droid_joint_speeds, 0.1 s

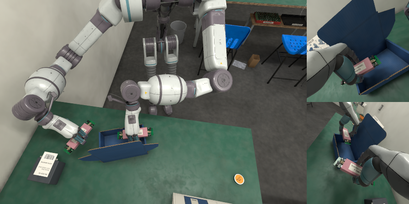R joints 25 53 12 97 83 -87 -48, 586 -541 168, 0 0 -100, 63 78 0, 43, tips 22 28 152, 29 91 154, 6 92 154. L joints 76 1 -78 97 22 -99 79, 608 -268 138, -1 2 -100, -100 3 1, 43, tips 21 -26 153, 30 -89 154, 5 -89 155. Torso joints 516. Base. Camera 897 -195 930, -50 6 -86, 15 99 -2

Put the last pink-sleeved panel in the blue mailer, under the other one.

[0.01, 0.00, -0.01, 0.00, 0.00, 0.00, 0.01, 0.76, 0.000, 0.000, 0.000, 0.000, 0.000, 0.000, 0.000, 0.000, 0.000, 0.38, -0.42, -0.43, -0.62, 0.35, 0.18, 0.57, 0.76, 0.000, 0.000, 0.000, 0.000, 0.000, 0.000, 0.000, 0.000, 0.000, -0.001, 0.000, 0.000, 0.00]
